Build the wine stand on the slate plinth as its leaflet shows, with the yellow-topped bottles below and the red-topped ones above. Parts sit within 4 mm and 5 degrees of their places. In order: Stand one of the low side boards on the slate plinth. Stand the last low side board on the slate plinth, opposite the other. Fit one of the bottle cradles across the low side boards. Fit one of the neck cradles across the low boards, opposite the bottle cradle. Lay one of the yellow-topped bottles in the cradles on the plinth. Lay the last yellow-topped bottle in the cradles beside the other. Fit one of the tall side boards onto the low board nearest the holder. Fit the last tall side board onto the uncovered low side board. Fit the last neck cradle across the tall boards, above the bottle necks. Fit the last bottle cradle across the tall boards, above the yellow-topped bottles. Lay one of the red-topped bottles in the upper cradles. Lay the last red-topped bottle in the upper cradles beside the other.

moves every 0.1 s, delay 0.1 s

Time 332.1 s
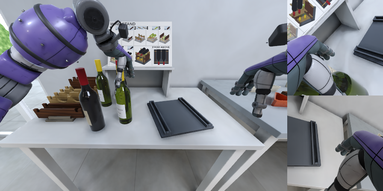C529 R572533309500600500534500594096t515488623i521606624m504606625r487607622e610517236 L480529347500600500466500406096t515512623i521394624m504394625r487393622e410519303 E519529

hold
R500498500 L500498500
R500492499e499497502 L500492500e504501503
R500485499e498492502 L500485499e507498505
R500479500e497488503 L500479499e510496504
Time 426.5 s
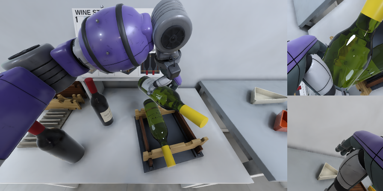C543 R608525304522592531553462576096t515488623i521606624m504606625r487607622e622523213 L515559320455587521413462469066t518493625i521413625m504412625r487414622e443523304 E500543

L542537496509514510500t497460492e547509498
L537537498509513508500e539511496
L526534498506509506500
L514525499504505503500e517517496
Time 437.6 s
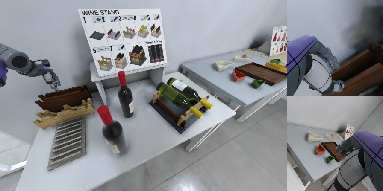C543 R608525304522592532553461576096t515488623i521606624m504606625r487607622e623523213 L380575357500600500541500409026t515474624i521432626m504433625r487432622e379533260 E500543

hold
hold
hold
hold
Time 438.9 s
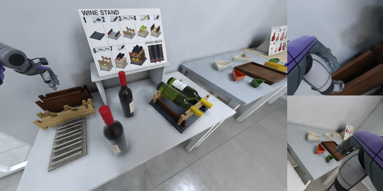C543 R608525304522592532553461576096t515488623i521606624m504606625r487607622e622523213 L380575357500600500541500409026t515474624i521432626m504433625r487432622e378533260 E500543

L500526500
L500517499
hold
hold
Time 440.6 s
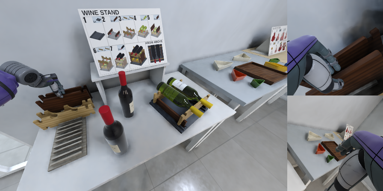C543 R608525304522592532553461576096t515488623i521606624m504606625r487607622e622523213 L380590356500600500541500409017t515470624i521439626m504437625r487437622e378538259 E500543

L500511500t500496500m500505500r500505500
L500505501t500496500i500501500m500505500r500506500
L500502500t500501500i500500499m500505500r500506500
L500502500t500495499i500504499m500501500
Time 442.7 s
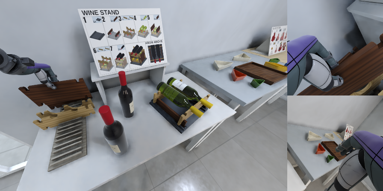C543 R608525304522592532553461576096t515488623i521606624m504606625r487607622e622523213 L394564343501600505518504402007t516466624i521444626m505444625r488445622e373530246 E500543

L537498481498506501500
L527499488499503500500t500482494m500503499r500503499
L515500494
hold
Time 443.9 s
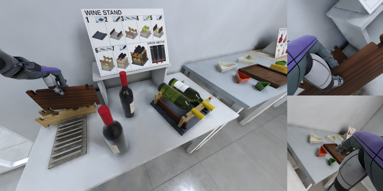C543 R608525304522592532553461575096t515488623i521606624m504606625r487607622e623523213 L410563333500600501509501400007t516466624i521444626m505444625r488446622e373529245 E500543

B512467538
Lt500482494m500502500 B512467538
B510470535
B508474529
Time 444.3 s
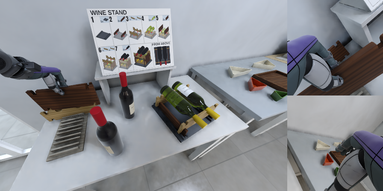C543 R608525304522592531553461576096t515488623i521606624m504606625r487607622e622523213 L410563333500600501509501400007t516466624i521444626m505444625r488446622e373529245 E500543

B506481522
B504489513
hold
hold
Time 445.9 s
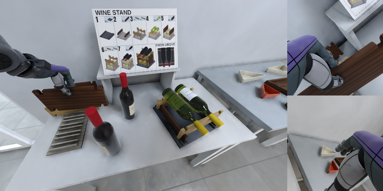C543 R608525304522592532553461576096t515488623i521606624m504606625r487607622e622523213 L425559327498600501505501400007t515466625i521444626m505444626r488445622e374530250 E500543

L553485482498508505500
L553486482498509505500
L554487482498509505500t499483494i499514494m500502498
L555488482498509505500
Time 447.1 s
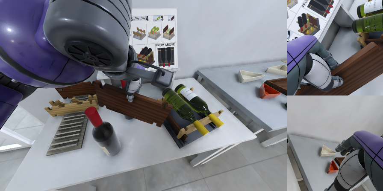C543 R608525304522592531553461576096t515488623i521606624m504606625r487607622e622523213 L492548307481598505463498407007t515466625i520445626m504444625r487445622e421525299 E500543

L548510503501519496500i500513495m499501500
L543513508501519495500
L537514514500519494500
L532514517500519494500
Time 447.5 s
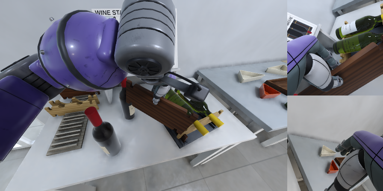C543 R608525304522592531553461576096t515488623i521606624m504606625r487607622e622523213 L512553308488599510440500420007t515466625i521445626m503444625r487445622e433529303 E500543

L528512520499519495500
L526511522498520496500
L524509524496520497500
L522508524496519497500
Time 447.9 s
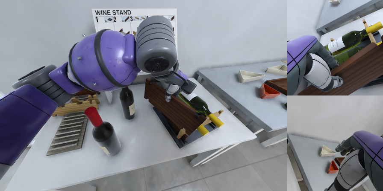C543 R608525304522592532553461576096t515488623i521606624m504606625r487607622e622523213 L524558316496600509421502439007t515466625i521445626m503444625r487445622e436535303 E500543

L520508524495519498500
L518510523495518498500
L515512519496514499500
L510514513497510499500
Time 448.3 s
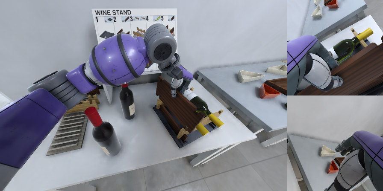C543 R608525304522592532553461576096t515488623i521606624m504606625r487607622e622523213 L533562325499600502408500462007t515466625i521445626m503444625r487445622e441539303 E500543

L505511507t500483494r500504498
L501505503
hold
hold
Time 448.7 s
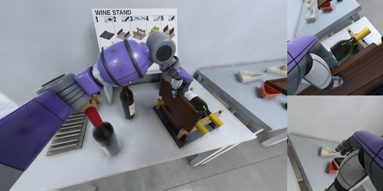C543 R608525304522592532553461576096t515488623i521606624m504606625r487607622e622523213 L535566327500600500405500467007t515466625i521445626m503444625r487445622e444541303 E500543

L500500500
L500502500501498498500
L500504499502497498500
L500505499
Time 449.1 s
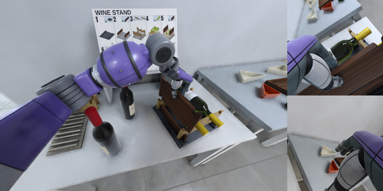C543 R608525304522592532553461576096t515488623i521606624m504606625r487607622e622523213 L535567327501600501406502466007t515467625i521445626m503444625r487445622e443542303 E500543

L500505500
L500506501
L500507500
L500508500
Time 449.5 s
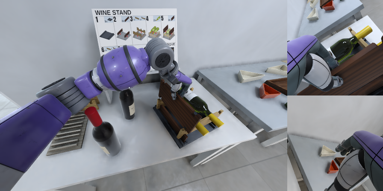C543 R608525304522592532553461576096t515488623i521606624m504606625r487607622e622523213 L535569327502600502406502465007t515467625i521445626m503444625r487445622e443544302 E500543

L500508500
L500508500
L500508500
L500508500
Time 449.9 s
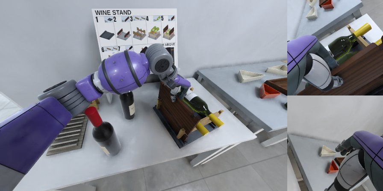C543 R608525304522592532553461576096t515488623i521606624m504606625r487607622e622523213 L535573327502600502406502465007t515467625i521445626m503444625r487445622e442546302 E500543

L500508500
L499510500
L498510502
L498507503
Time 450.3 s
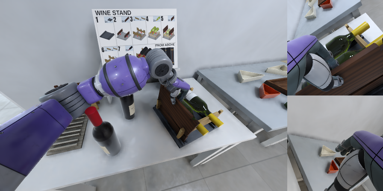C543 R608525304522592532553461576096t515488623i521606624m504606625r487607622e622523214 L536576327502600502406503465007t516466624i522445626m503444625r487446622e442548302 E500543

hold
hold
hold
Lt500490497i499508497m500501500r501502499
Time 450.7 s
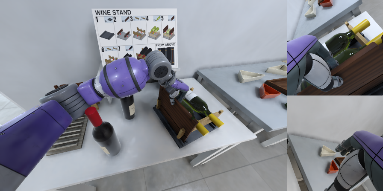C543 R608525304522592532553461576096t515488623i521606624m504606625r487607622e622523213 L535577327502600502406502465007t515466624i521445626m503444625r487445622e442548301 E500543

Lt500498500i500501500m500501500r500501500
Lt500501500i500499500m500499500r500499500
L500498499t500501500i500498500m500498500r500498500
L500498500t500501500i500498500m500497500r500497500
L500497500t500502500i500498500m500497500r500497500
L500490500t500506500i500491500m500492500r500491499
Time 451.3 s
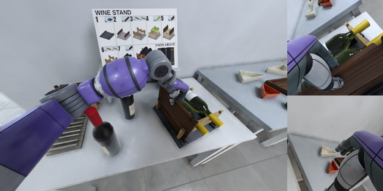C543 R608525304522592532553461576096t515488623i521606624m504606625r487607622e622523213 L535577327502600502406502465012t515469625i521442626m503442625r487443622e442548301 E500543

L499481500t500501500i500497500m500498500r500496500
L497475499500499499500t500504500i500494500m501494500r500493500
L491473498500498499500i500496500r500495500
L478474496501496498500t500502500
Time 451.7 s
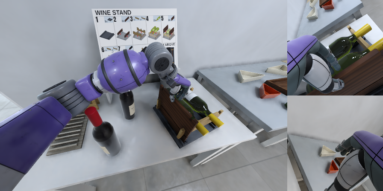C543 R608525304522592532553461576096t515488623i521606624m504606625r487607622e622523213 L535571327502600502406502465020t515472625i521437626m503437626r487437622e442545302 E500543

L464478493502493498500
L453482491502491498500m500499500
L448485489501490498500r501500500e450497486
L446487488501489497500e449496482
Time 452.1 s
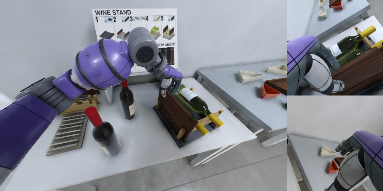C543 R608525304522592532553461576096t515488623i521606624m504606625r487607622e622523213 L522561325505600505410506456027t515474625i521433626m504433625r487432622e430543300 E500543

L446488488501489498500
L447488488500488499500
L448486489499486500500
L449486491498484502500
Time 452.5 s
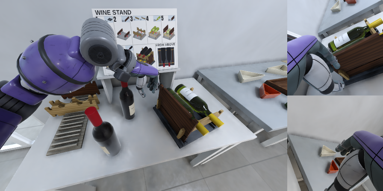C543 R608525304522592532553461576096t515488623i521606624m504606625r487607622e622523213 L500555320507599508419510443027t515474625i521433626m504432625r488432622e409541292 E500543

L450487494497483503500
L450491500497482504500
L449497507497482503500
L450504514497483502500
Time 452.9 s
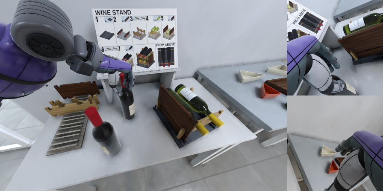C543 R608525304522592532553461576096t515488623i521606624m504606625r487607622e622523213 L478550318503600506435506425027t515474625i521433626m504432625r488432622e395537282 E500543

L449509518497484501500e476497471
L449513521498485501500e479498471
L451515522498485501500e482500474
L453518524498486501500e486501478
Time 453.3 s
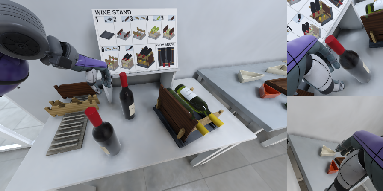C543 R608525304522592532553461576096t515488623i521606624m504606625r487607622e622523213 L458553325500600502454502411027t515474625i521433626m504432625r488432622e385536271 E500543

L454520525498486501500
L455519525499487501500
L455520526499486501500
L456521526499486501500
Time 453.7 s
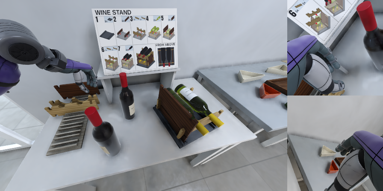C543 R608525304522592532553461576096t515488623i521606624m504606625r487607622e622523213 L438561335499600499472499404027t515474625i521433626m504432625r488432622e380536263 E500543

L457522526499485501500
L457522525499485501500
L456523525499485501500
L456523525499487500500
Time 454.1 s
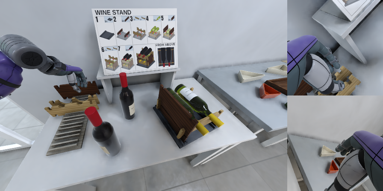C543 R608525304522592532553461576096t515488623i521606624m504606625r487607622e622523213 L420569346498600497493497400027t515474625i521433626m504432625r488432622e380539262 E500543

L459521524499490500500
L468516519500494500500
L477512514501497501500
L488506507501499501500
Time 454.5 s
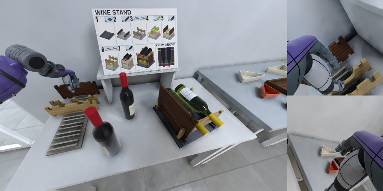C543 R608525304522592532553461576096t515488623i521606624m504606625r487607622e622523213 L404578356500600495508495400027t515474625i521433626m504432625r488432622e382541264 E500543

hold
hold
hold
hold
B500501499
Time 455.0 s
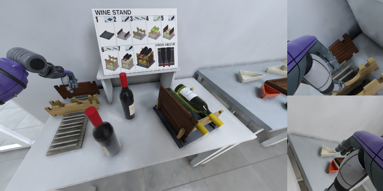C543 R608525304522592532553461576096t515488623i521606624m504606625r487607622e622523213 L401580357499600495509496400027t515474625i521433626m504432625r488432622e382542264 E500543

B499505492
B496512480
B494521466
B493528456
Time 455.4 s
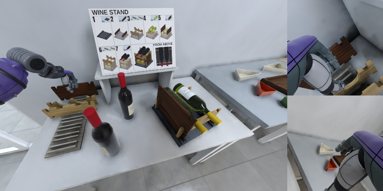C543 R608526304522592531553462576096t515488623i521606624m504606625r487607622e622523213 L401580357498600495509496400027t515474625i521433626m504432625r488432622e381542264 E500543

B492532450
B492531450
B493526456
B495519468
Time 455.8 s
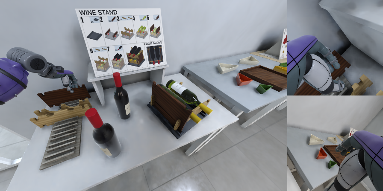C543 R608525304522592532553461576096t515488623i521606624m504606625r487607622e624523216 L401580357499600495509496400027t515474625i521433626m504432625r488432622e383542263 E500543

B497511482
hold
hold
hold
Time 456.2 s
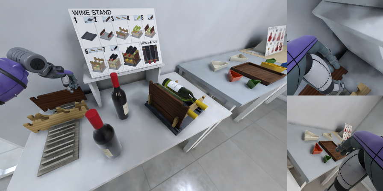C543 R608525304522592532553461576096t515488623i521606624m504606625r487607622e623523213 L401580357499600495509496400027t515474625i521433626m504432625r488432622e382542264 E500543

hold
hold
hold
hold
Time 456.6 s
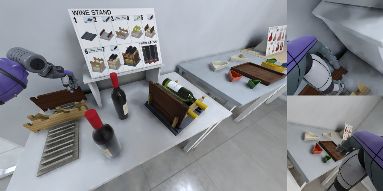C543 R608525304522592532553461576096t515488623i521606624m504606625r487607622e623523213 L401580357499600496509496400027t515474625i521433626m504432625r488432622e382542264 E500543

hold
L489497502500499500500
L476494503500496500500
L460489506501492500500
L451488508502488500500
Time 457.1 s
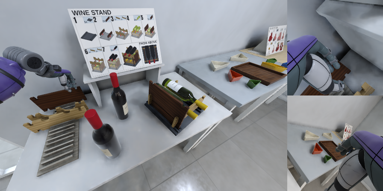C543 R608525304522592532553461576096t515488623i521606624m504606625r487607622e622523213 L398579358499600495510496401027t515474625i521433626m504432625r488432622e382541264 E500543

L446490509503485500500
L446495510503484500500
L456505509502486500500
L466513507502488501500
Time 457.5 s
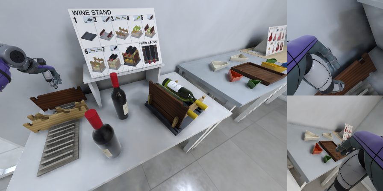C543 R608525304522592532553461576096t515488623i521606624m504606625r487607622e622523213 L376575362500600498529498404027t515474625i521433626m504432625r488432622e382540266 E500543

L481520504501492501500
L491522502
L497515501500498500500
hold
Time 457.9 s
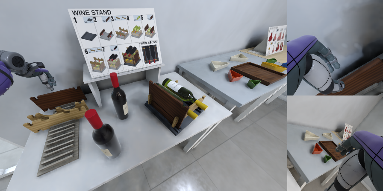C543 R608525304522592532553461576096t515488623i521606624m504606625r487607622e622523213 L366582364500600500541500409027t515474625i521433626m504432625r488432622e384542268 E500543

hold
hold
L500507500501500501500
L500515499t500495500i500505500m500503500r500503500
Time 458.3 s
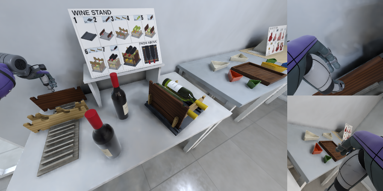C543 R608525304522592532553461576096t515488623i521606624m504606625r487607622e622523213 L366583364500600500542500409027t515474625i521433626m504432625r488432622e384542268 E500543

L500519499t500493500i500508500m500505500r500505500
L500519500t500493500i500508500m500505500r500505500e500503498
L500519500t500494499i500508499m500505500r500505500
L499517500t500494499i500508499m500505500r500505500
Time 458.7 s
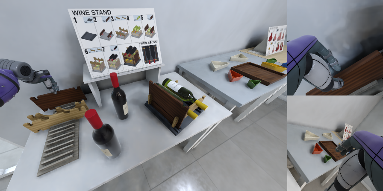C543 R608525304522592532553461576096t515488623i521606624m504606625r487607622e622523213 L366589364499600501542501409017t515469625i521438626m504436626r488436622e384544267 E500543

L500511500t500499500i500503500m500505500r500505500
L500505500i499502499m500506500r500505500
L500502500m500506500r500505500
L500502500t501496499i499504499m500501499r500507500
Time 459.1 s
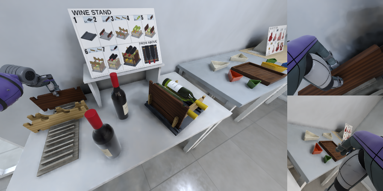C543 R608525304522592532553461576096t515488623i521606624m504606625r487607622e622523213 L366594364500600501542501409009t515467625i521443626m504442626r488442622e385545267 E500543

Lt501488497i500507499m500501499r500501499
Lt502481494i500509497m500502498r500502499
Lt502478492i499511496m500504498r500503498
Lt502480493r500503499
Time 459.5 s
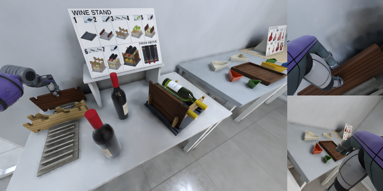C543 R608525304522592532553461576096t515488623i521606624m504606625r487607622e622523213 L366595364499600501542501409008t515467625i521445626m504444625r488444622e385546267 E500543

L500499500
L500492500r501504498
L500482500
L502468497501501500500
L505460492501503500500
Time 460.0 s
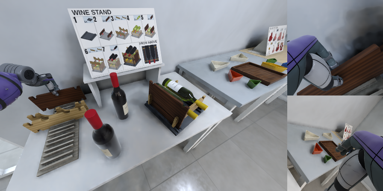C543 R608525304522592531553461576096t515488623i521606624m504606625r487607622e623523213 L366592364500600500542501409007t515466625i520444626m504444625r487444622e384545267 E500543

L510458483500506499500t501481493i500513495r500502499
L515458476500509498500
L520465469500511498500
L524470465500512499500
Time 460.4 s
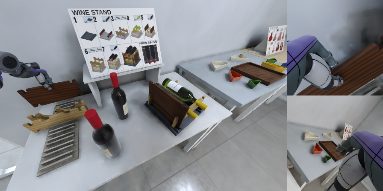C543 R608525304522592532553461576096t515488623i521606624m504606625r487607622e622523213 L369576358500600501535501406007t515466625i522444626m504444625r487445621e379539260 E500543

L529477463499512499500
L534483463499512500500
L540489469499512500500t500481493
L545492476499511501500
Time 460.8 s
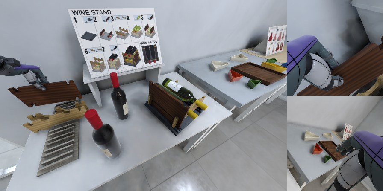C543 R608525304522592532553461576096t515488623i521606624m504606625r487607622e622523213 L381566343501600501518501402007t515466625i522444626m504444625r487445621e373533246 E500543

L549494486499508500500
L547496496500505500500
L539497501500503500500
L528498502
